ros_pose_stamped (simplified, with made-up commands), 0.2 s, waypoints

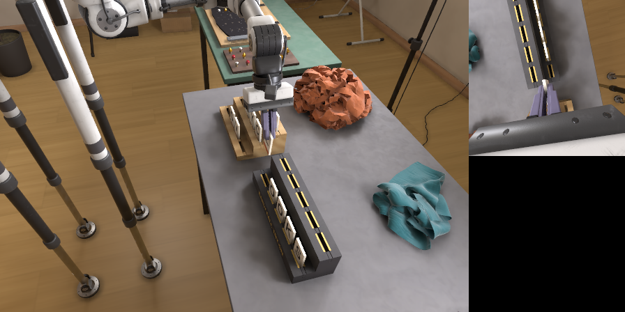R 556 -399 167, -3 -32 -95, -99 11 0, 5. Base. Camera 270 -933 710, 24 65 -72, 94 -34 0
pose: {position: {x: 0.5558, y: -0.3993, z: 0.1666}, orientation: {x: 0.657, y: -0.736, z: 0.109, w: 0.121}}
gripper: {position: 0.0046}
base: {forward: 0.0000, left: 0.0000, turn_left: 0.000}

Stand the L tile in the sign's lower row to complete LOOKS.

pose: {position: {x: 0.5435, y: -0.4324, z: 0.1364}, orientation: {x: 0.658, y: -0.737, z: 0.106, w: 0.116}}
gripper: {position: 0.0000}
base: {forward: -0.0003, left: -0.0001, turn_left: 0.000}
